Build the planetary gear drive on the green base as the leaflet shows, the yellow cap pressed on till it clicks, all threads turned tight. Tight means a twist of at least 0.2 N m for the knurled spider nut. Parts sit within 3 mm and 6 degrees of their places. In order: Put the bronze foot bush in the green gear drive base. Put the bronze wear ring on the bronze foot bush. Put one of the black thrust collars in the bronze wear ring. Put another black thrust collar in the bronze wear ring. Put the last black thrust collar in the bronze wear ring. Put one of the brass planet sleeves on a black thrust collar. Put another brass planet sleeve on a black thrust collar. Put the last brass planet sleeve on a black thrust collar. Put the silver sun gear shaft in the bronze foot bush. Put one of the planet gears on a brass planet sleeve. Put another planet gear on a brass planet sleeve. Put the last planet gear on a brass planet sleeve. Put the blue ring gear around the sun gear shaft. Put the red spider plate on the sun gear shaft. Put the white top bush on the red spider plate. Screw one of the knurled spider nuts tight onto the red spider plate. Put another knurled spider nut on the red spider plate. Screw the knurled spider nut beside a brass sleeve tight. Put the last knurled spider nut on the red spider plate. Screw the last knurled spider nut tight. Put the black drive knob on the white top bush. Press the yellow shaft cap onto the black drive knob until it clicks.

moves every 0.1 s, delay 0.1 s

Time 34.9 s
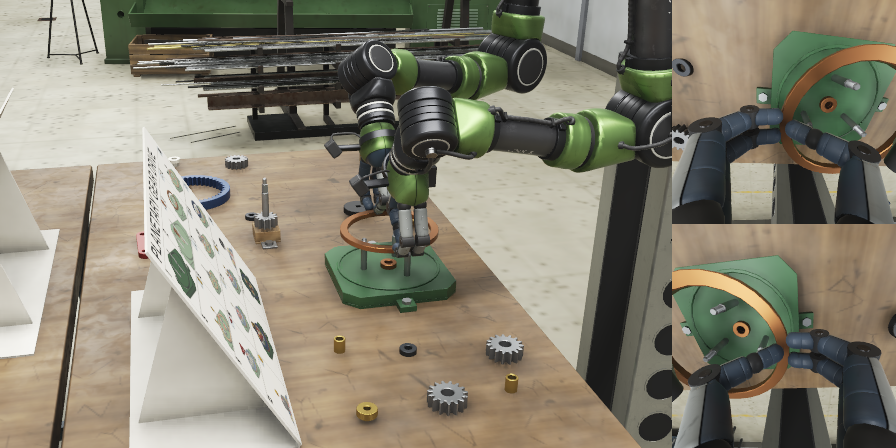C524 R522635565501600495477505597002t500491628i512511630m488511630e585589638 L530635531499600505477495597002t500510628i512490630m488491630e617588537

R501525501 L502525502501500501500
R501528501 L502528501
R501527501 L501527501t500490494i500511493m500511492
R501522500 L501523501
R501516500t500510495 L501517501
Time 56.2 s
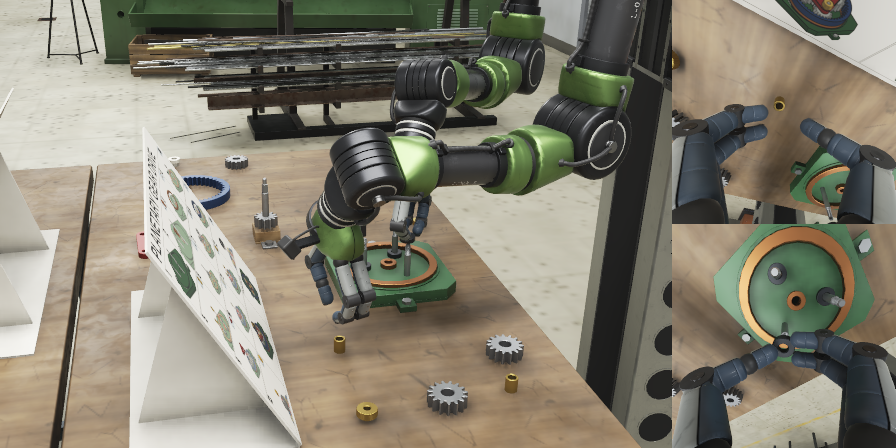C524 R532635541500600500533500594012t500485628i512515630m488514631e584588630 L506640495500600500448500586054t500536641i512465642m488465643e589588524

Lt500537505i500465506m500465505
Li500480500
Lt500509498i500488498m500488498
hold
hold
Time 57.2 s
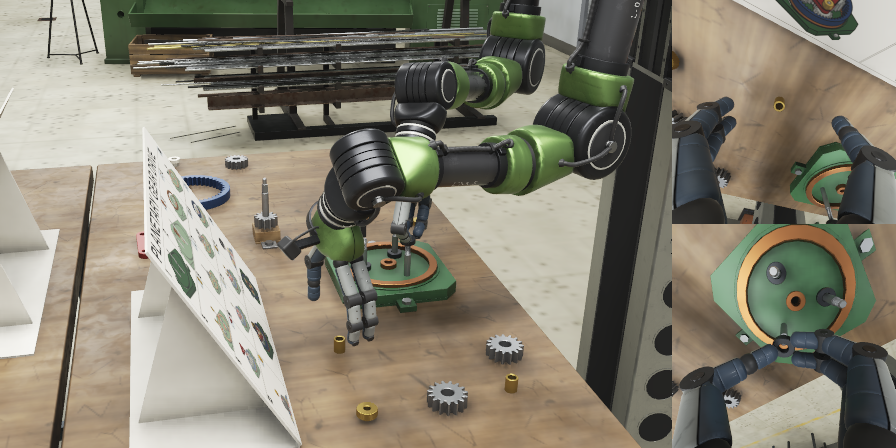C524 R533637541500600500532500595012t500485628i512515630m488514631e584588631 L506641495500600500448500586103t500561646i512441647m488441647e589588524

R501521501 L501502500t500489500i500511500m500511500
R501525501 L502502500t500488500i500512500m500511500
R501527501 L502502501t500489500i500511500m500511500
R501524501 L502503501t500489500i500511500m500511500
R501518501 L501503501t500488500i500512500m500512500
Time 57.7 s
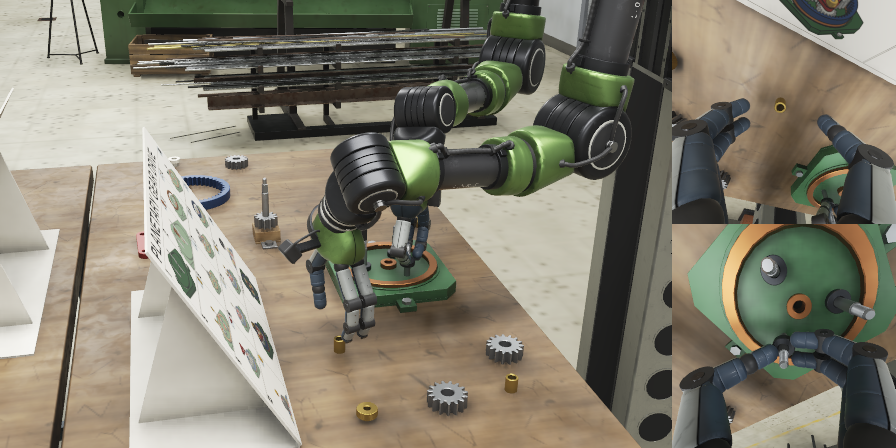C524 R533647541500600501532499595012t500485628i512515630m488514631e584588631 L506642495500600500448500586069t500543646i512458647m488457647e589588525

R501510501 L501503500t500488500i500512500m500512500
L501503500t500488500i500512500m500512500
L502504500t500488500i500512500m500512500
L502504500t500497499i500502499m500502499
L502504500t500494498i500505499m500505499
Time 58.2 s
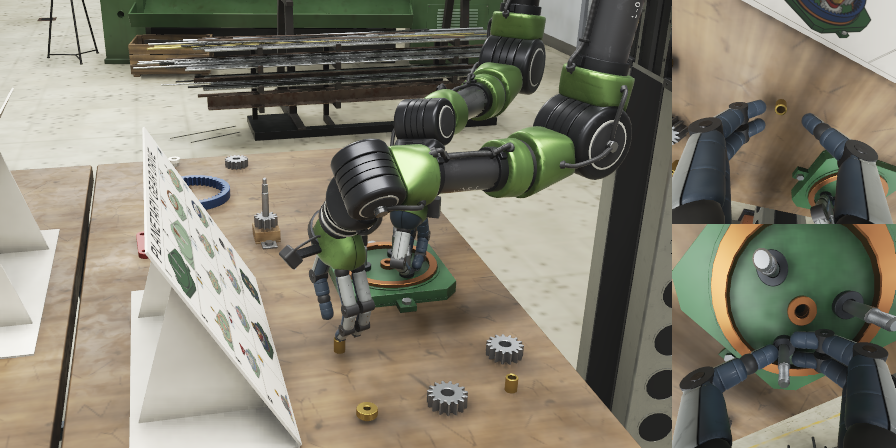C524 R533650541500600500532500595012t500486628i512515631m488515631e584588631 L506644495500600500448500586036t500527646i512474647m488473647e589588524

L501504500t500499500i500501500m500501500
L501508501t500495499i500504499m500505499
L501513501t500492499i500506499m500506499
L501515501t500499500i500502500m500502500
L501513501t500499500i500501500m500501500
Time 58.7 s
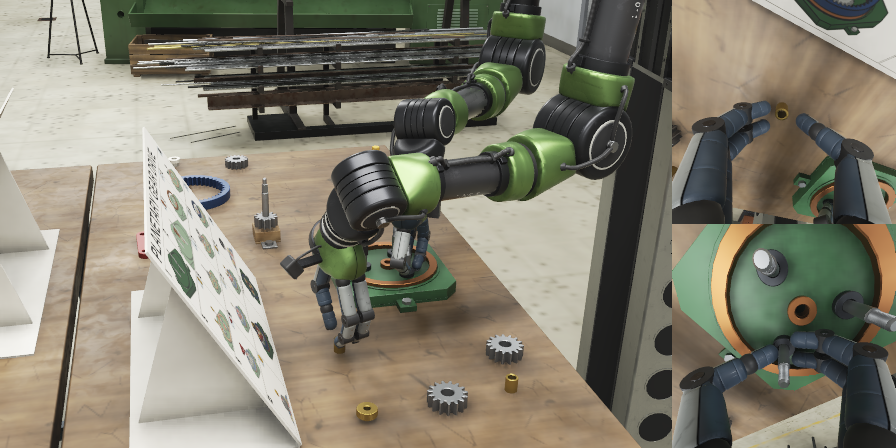C524 R533650541500600500532500595012t500486628i512515631m488515631e584588631 L507648494500600500448500586025t500520644i512479646m488478646e589588524

Lt500503501i500499501m500500501
hold
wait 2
Rt500503498i500498499m500497499 Lt500496500i500505500m500505500
Rt500501500i500499500m500499500
Rt500498500i500502500m500502500 Lt500496500i500505500m500505500
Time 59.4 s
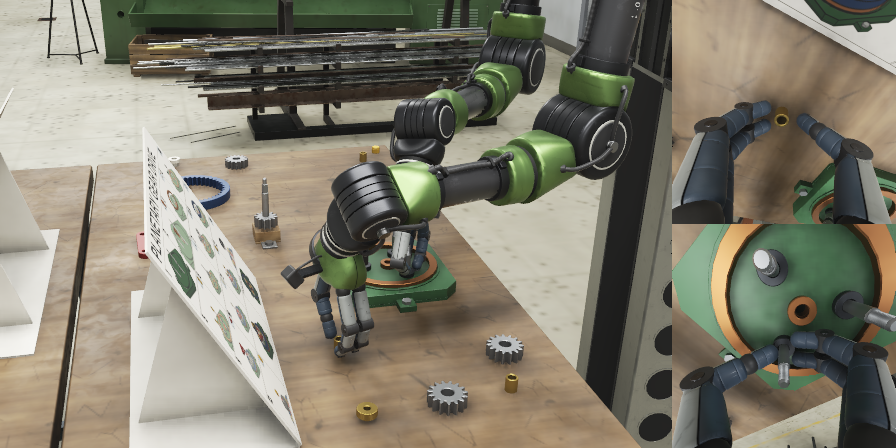C524 R533650541500600500532500595012t500486628i512515631m488515631e584588631 L507650494500600500448500586024t500521645i512480647m488480647e589588524

Rt500497500i500503500m500503500 Lt500496500i500505500m500505500
Rt500495501i500505500m500505500 Lt500496500i500505500m500505500
Lt500496500i500505500m500505500
Rt500497500 Lt500496500i500505500m500505500
Rt500499501 Lt500496500i500505500m500505500
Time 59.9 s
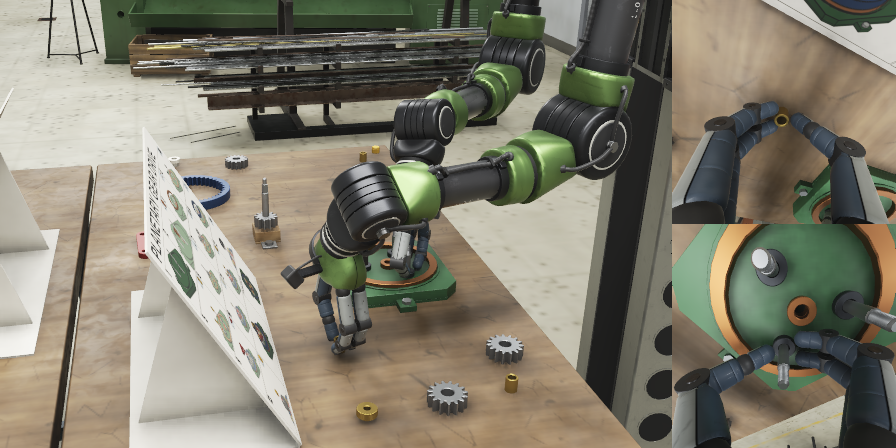C524 R533650541500600500532500595021t500481628i512520631m488519631e584588631 L507650494500600500448500586011t500515645i512487647m488488647e589588524

Rt500499501 Lt500501500i500505500m500506500
Rt500499501 Lt500499499i500502499m500502499
Lt500495498i500503498m500503498
Rt500499500m500500499 Lt500493497
R500494501 L501493502t500494498
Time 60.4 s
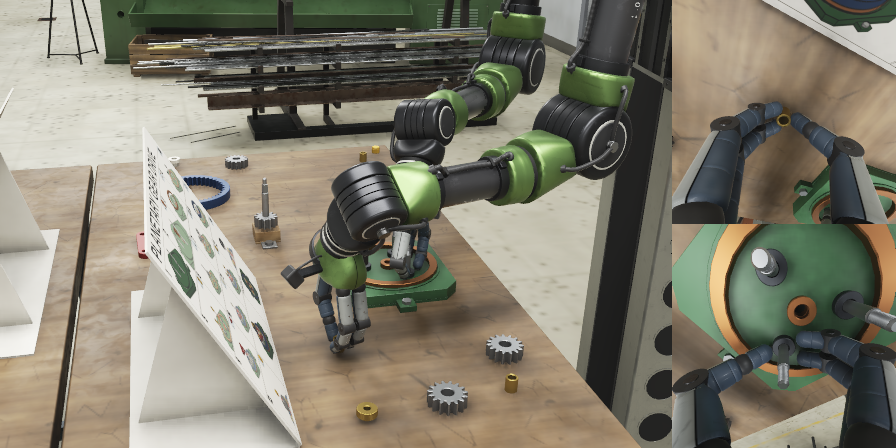C524 R533650541500600500532500595023t500480629i512520631m488520631e584588631 L507650494500600500448500586007t500514645i512490646m488490647e589588524

R500483500500498500500 L501482504i500504499m500503499
R500469500500496500500 L503472515m500504498
R500454501499494500500 L507466532
R501456515500494500500 L511467550
R502471537500497500500 L514469561
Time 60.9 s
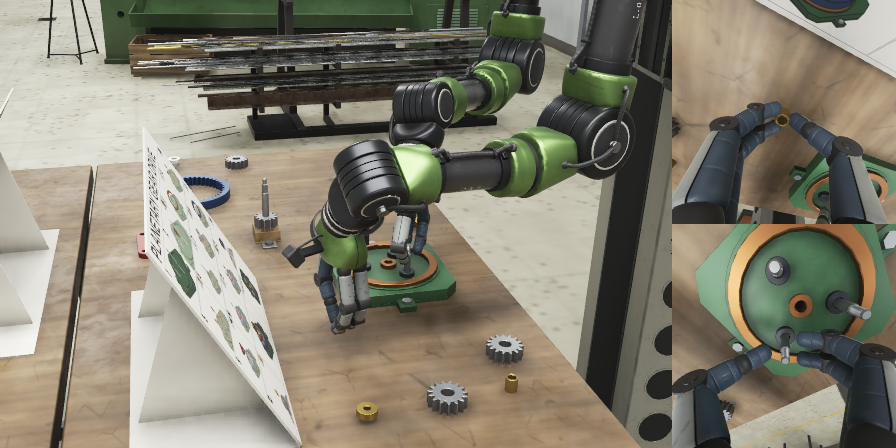C524 R532639541500600500527500596024t500479629i512520631m488520630e584588631 L507641501500600500448500586006t500513645i512489647m488490646e594588528

R503488557500501500500 L515474567
R504498567500503500500 L515477569
R504500570500503500500 L515483570
R504501569501503500500 L515488569
R502501568501504500500 L514493562
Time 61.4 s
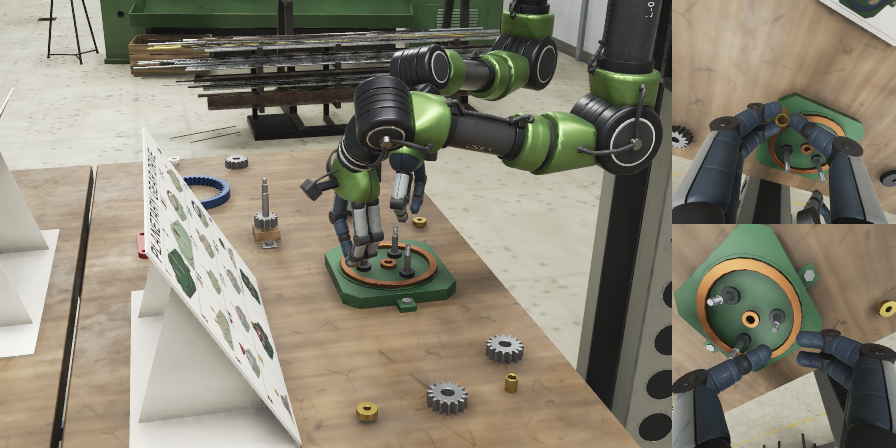C524 R533634566500600499528501596024t500479629i512520631m488520630e597589648 L513631530500600499448501586006t500513645i512489647m488490646e606589533

R499502567501505500500 L512497550
R496502568501506500500 L508499533
R493502568501507500500 L504499517
R492503568501507500500 L502499506
R491503567501507500500
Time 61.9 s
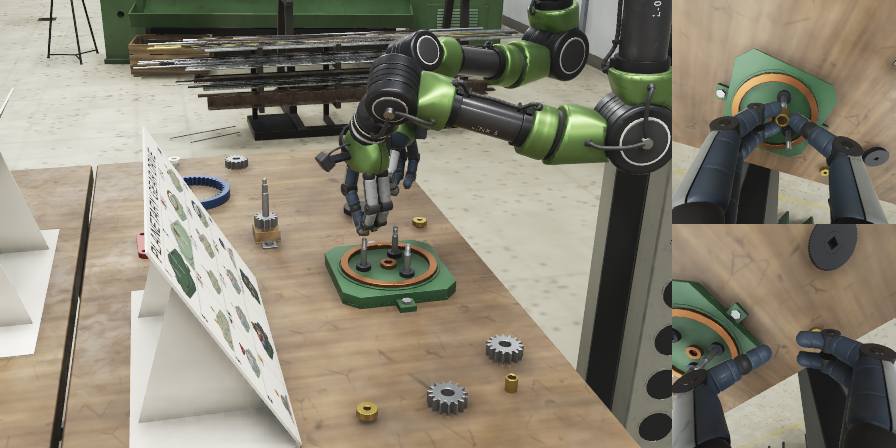C524 R530635595500600499536501593024t500479629i512520631m488520630e613586653 L516630547500600499448501586006t500513645i512489647m488490646e610589533

R491503567501508500500
R491503567501508500500
R491503568501508500500
R490503568501507500500
R490503568501507500500
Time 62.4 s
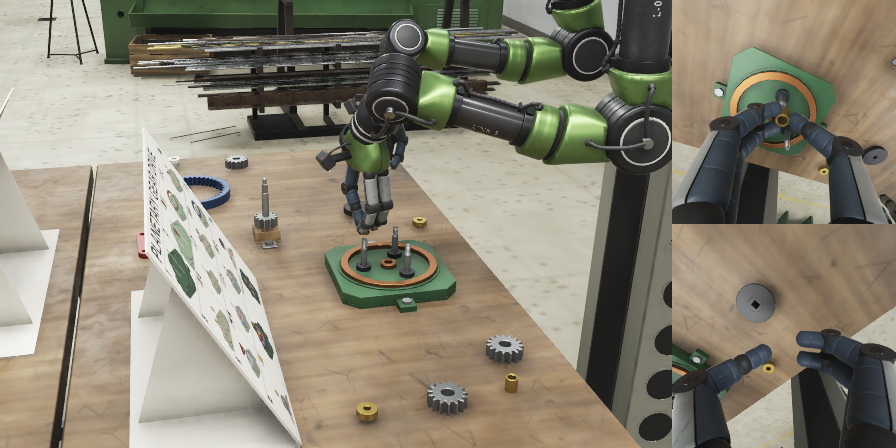C524 R525636624500600499547501588024t500479629i512520631m488520630e619585643 L516630547500600500448500586006t500513645i512489647m488490646e610589533

R490504568501508500500
R491504569501508500500
R493504569501507500500
R494504569502507500500 Lt500496499i500505498m500503499
R494504569502507500500
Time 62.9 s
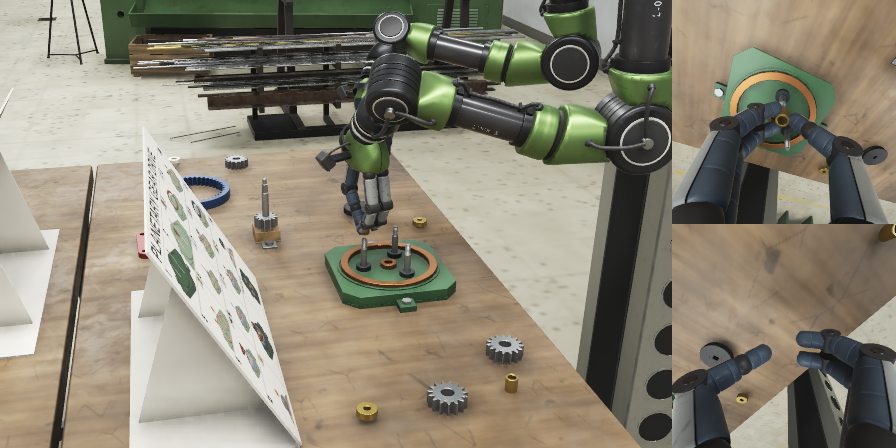C524 R520638653500600498556501583024t500479629i512520631m488520630e609587635 L516630547500600500448500586006t500513645i512489647m488490646e610589533

R495505569502507500500
R495505568501506499500
R496504560501505499500
R496502548501504499500
R498501531501503500500
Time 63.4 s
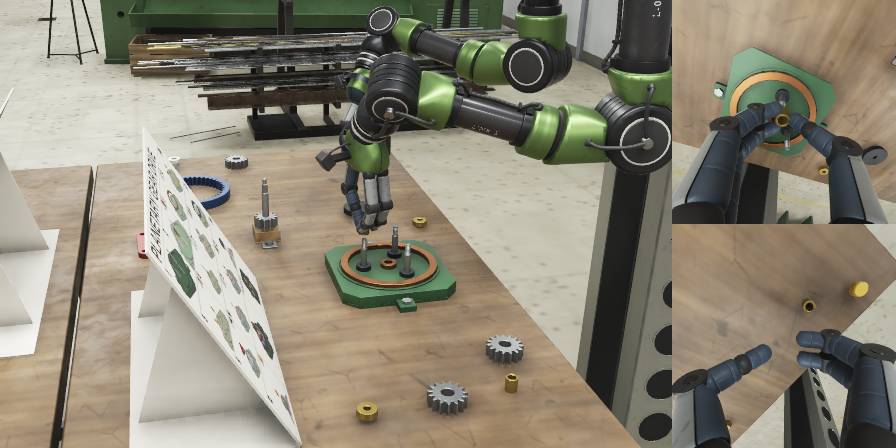C524 R517640680500600499563501577024t500479629i512520631m488520630e594589641 L516630547500600500448500586006t500513645i512490647m488490646e610589533

R499500516
hold
R501499501
hold
hold
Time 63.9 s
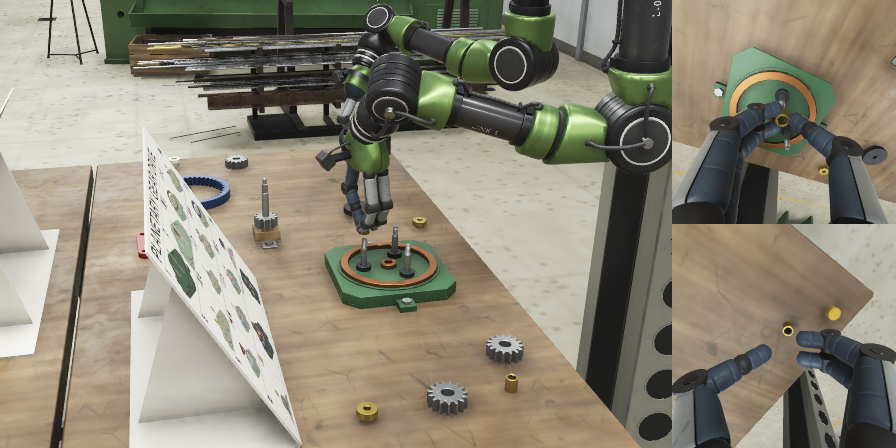C524 R516640686500600500565500576024t500479629i512520631m488520630e592589642 L516630547500600500448500586006t500513645i512490647m488490646e610589533

Rt500499501m500500501
Rt500493507i500506506m500506507
Rt500476516i500522515m500523515
Rt500459516i500541516m500541516
Rt500459509i500545508m500545508
hold
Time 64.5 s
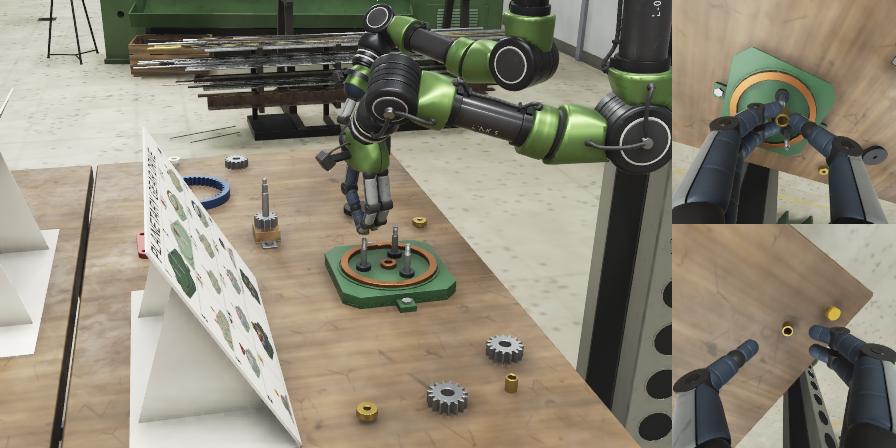C524 R516640686500600500565500576087t500447647i512551648m488551648e592589642 L516630547500600500448500586006t500513645i512490647m488490646e610589533

Rt500487499i500515498m500515498
Rt500493498
hold
Rt500502499i500496500m500496500 L501500500
R501500500t500512500i500488500m500488500 L501501500
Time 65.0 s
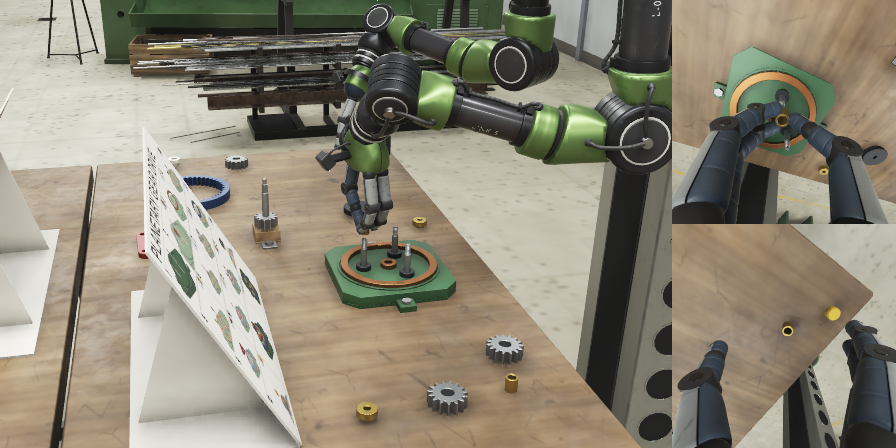C524 R516640686500600500565500576126t500426645i512574647m488574647e592589642 L516630547500600500448500586006t500513645i512490647m488490646e610589533

Rt500512500i500488500m500489500 L501503499500501500500
R501501500t500511500i500489500m500490500 L501506499
R501502500t500511500i500489500m500490500 L501509499
Rt500511500i500489500m500489500 L501513500
R502502500t500511500i500489500m500490500 L502517500
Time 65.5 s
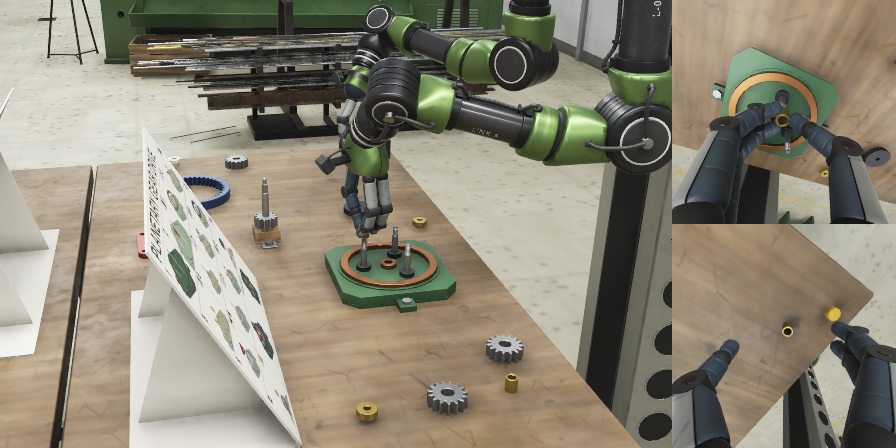C524 R516641686500600500565500576095t500444646i512555647m488556647e592589642 L516632547500600500449500586006t500513645i512490647m488490646e610589533

R502502500500501500500t500511500i500489500m500490500 L502521500
R502503500t500511500i500489500m500489500 L501523500
R501503500t500511500i500489500m500489500 L501521500
R501503500t500512500i500488500m500489500 L501516500
R502504500t500512500i500488500m500488500 L501510500
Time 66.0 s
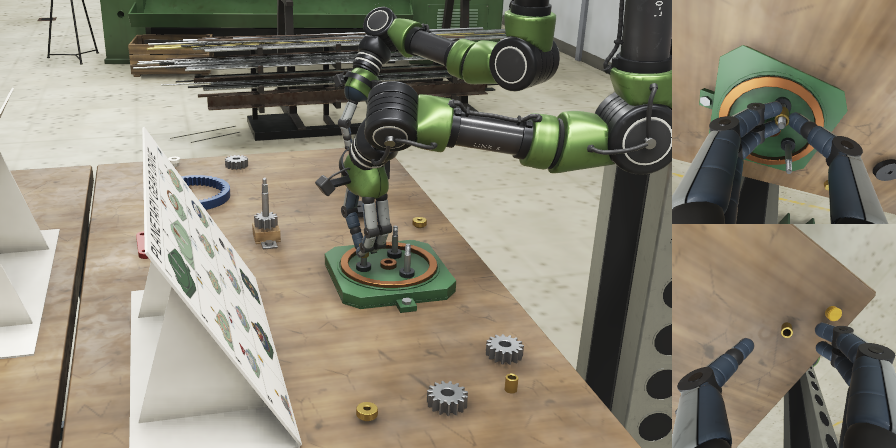C524 R517642686500600500565500576062t500461646i512539647m488540647e592589642 L516641547500600500449500586006t500513645i512489647m488490646e611589533

R502504500t500512500i500488500m500488500
R502504500i500489500m500487500
R502504500t500506499i500494499m500494499
R502504500t500504500i500496500m500494500
R502505500t500505499i500497499m500497499
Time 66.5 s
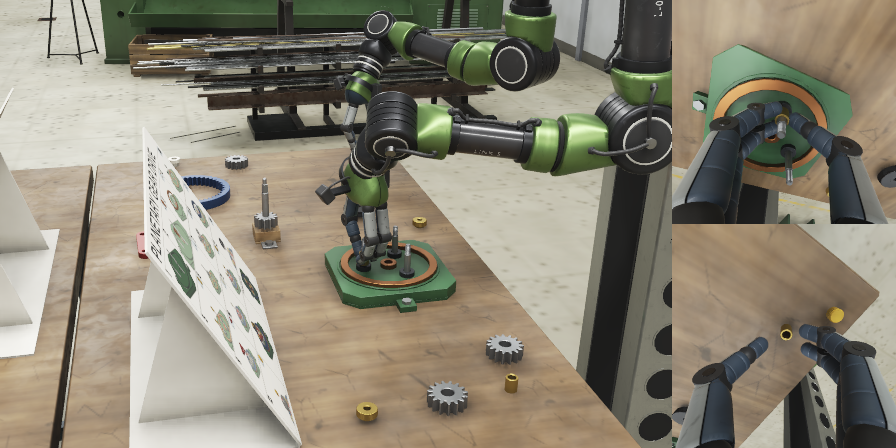C524 R517644687500600500565500576032t500475646i512524647m488525647e593589642 L516643547500600500449500586006t500513645i512489647m488490646e611589533

R501509500500501500500t500501500i500499500
R501513500m500499500
R501515500t500499500
R501513500
R501508500
